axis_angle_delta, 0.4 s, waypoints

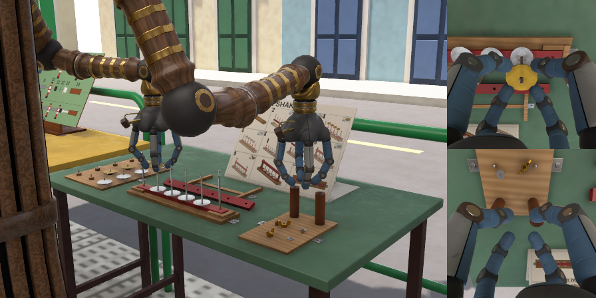R 537 -422 113, 0 0 -100, 71 70 0, 39, tips 0 -30 179, 29 0 179, 0 29 179, -29 0 179. L 421 31 103, 0 0 -100, -70 71 0, 45, tips 0 33 178, 32 0 178, 0 -32 178, -32 0 178. Base. Camera -557 -1135 520, 72 65 -24, 67 -74 -2

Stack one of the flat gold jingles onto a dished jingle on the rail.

right position: 0.0 0.0 0.0; gripper: 4.0; thumb: 0.0 0.0 0.0; index: 0.0 0.0 0.0; middle: 0.0 0.0 0.0; ring: 0.0 0.0 0.0
left position: -0.1 0.0 -6.2; rotation: -0.72 -0.67 0.18 0.1; gripper: 3.0; thumb: 0.0 -0.3 -0.1; index: -0.4 0.0 -0.2; middle: 0.0 0.4 -0.2; ring: 0.4 0.0 -0.1
base: 0.0 0.0 0.0
